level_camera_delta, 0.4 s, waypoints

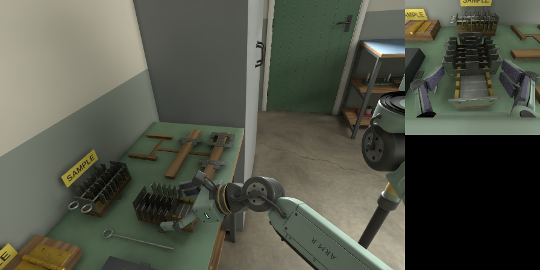R -112 457 381, -84 45 30, 34 0 94, 110. Base. Camera 1356, -5 54 84, 100 9 0

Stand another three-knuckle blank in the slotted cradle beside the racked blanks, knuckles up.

R502489499500501500502 B500500500
